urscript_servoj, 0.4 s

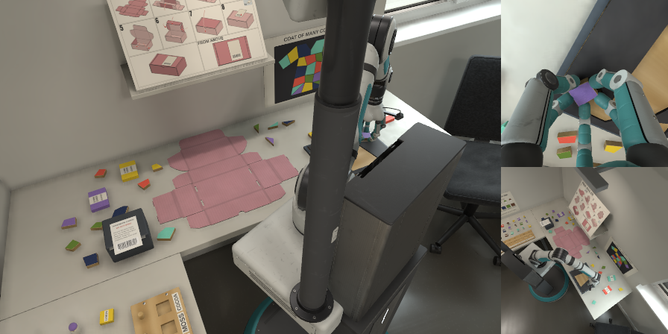R joints 70 39 95 0 46 -119, 255 -536 833, 0 0 -100, 66 75 0, 31, tips 0 -24 147, 23 -8 146, 13 19 147, -14 19 147, -23 -8 146. Torso joints 619. Base. Camera -251 485 1688, 56 -47 -68, -69 -72 -6
servoj([1.2233, 0.6727, 1.6652, 0.0030, 0.7989, -2.0768])
rq_move(205)
set_thumb([0.000, -0.024, 0.147])
set_index([0.023, -0.008, 0.146])
set_middle([0.013, 0.019, 0.147])
set_ring([-0.014, 0.019, 0.147])
set_little([-0.023, -0.008, 0.146])
set_torso([0.619])
set_base([0.000, 0.000, 0.0000])

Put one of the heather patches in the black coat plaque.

servoj([1.2225, 0.6741, 1.6655, 0.0023, 0.7965, -2.0750])
rq_move(191)
set_thumb([0.000, -0.029, 0.147])
set_index([0.028, -0.009, 0.147])
set_middle([0.016, 0.022, 0.147])
set_ring([-0.017, 0.023, 0.147])
set_little([-0.028, -0.009, 0.146])
set_base([0.000, 0.000, 0.0001])
